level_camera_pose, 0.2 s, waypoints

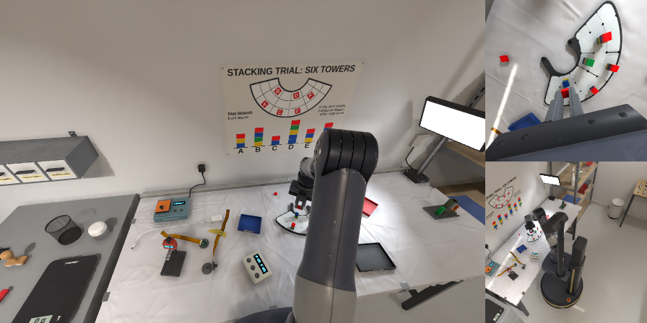R 252 666 533, 0 100 0, 89 0 -45, 14. Base. Head -8 38. Camera 758, 0 62 79, 100 0 0
R563667383500600500589500455014 B500500500 E500500

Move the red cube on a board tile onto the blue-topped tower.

R563669383500600500589500455000
